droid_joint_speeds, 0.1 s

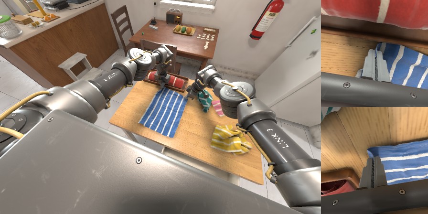R joints 76 -15 -124 22 -48 32 53, 652 27 872, 4 31 -95, -100 1 -4, 2. L joints 79 4 -114 24 -66 16 -68, 684 235 882, 6 0 -100, -7 -100 0, 2. Torso joints 838. Base. Camera 115 25 1520, 50 20 -84, 37 -93 0

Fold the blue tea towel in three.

[0.14, 0.31, 0.48, 0.63, -0.18, -0.47, -0.08, 1.00, 0.18, 0.36, 0.11, 0.80, 0.00, -0.23, -0.25, 1.00, -0.008, 0.000, 0.000, 0.00]
